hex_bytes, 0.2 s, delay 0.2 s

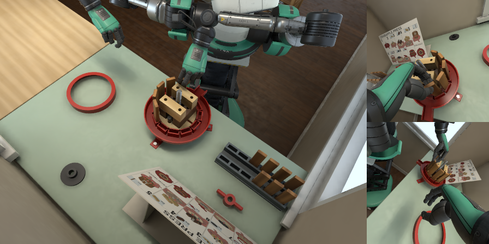R -222 703 749, 0 100 0, 77 0 -64, 21, tips 15 28 124, 23 64 125, 6 65 126, -10 40 66, -22 39 60. L 40 714 589, -21 98 3, 20 1 98, 7, tips 15 -36 125, 23 -59 125, 6 -58 125, -10 -43 56, -22 -42 51. Base. Camera 895, 5 87 49, 100 -6 0

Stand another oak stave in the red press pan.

800800800800800800C748008008008008008008008008008008008008008008007FE806803800800800DC680081E8038027E28018027E7802800800800800800800800800800
